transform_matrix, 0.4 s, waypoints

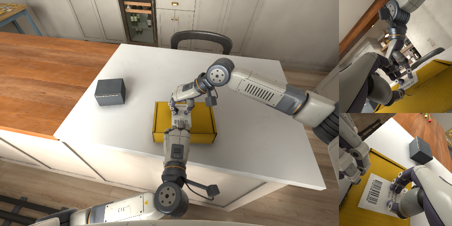R 521 -49 95, 0 0 -100, 20 98 0, 22, tips 15 29 124, 24 66 125, 6 66 125, -10 40 66, -22 39 60. L 415 -48 115, 79 -9 -60, -60 7 -80, 26, tips 15 -26 125, 23 -67 125, 6 -67 125, -10 -40 66, -21 -39 59. Base. Head 0 52. Camera 124 -2 592, 62 0 -79, 0 -100 0
right matrix: -0.980 0.199 -0.001 0.521 0.199 0.980 0.000 -0.049 0.001 0.000 -1.000 0.095; gripper: 0.022; thumb: 0.015 0.029 0.124; index: 0.024 0.066 0.125; middle: 0.006 0.066 0.125; ring: -0.010 0.040 0.066; little: -0.022 0.039 0.060
left matrix: -0.113 -0.600 0.792 0.415 -0.994 0.071 -0.088 -0.048 -0.004 -0.797 -0.604 0.115; gripper: 0.026; thumb: 0.015 -0.026 0.125; index: 0.023 -0.067 0.125; middle: 0.006 -0.067 0.125; ring: -0.010 -0.040 0.066; little: -0.021 -0.039 0.059
base: 0.000 0.000 0.000
head: -0.001 0.908

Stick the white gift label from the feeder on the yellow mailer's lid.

right matrix: -0.978 0.206 -0.004 0.497 0.206 0.978 -0.001 -0.050 0.004 -0.002 -1.000 0.094; gripper: 0.027; thumb: 0.015 0.026 0.125; index: 0.024 0.068 0.126; middle: 0.006 0.068 0.126; little: -0.021 0.039 0.059
left matrix: -0.116 -0.608 0.785 0.424 -0.993 0.072 -0.092 0.054 0.000 -0.790 -0.612 0.128; gripper: 0.038; thumb: 0.015 -0.020 0.125; index: 0.023 -0.073 0.125; middle: 0.006 -0.073 0.125; ring: -0.010 -0.040 0.065; little: -0.022 -0.039 0.059
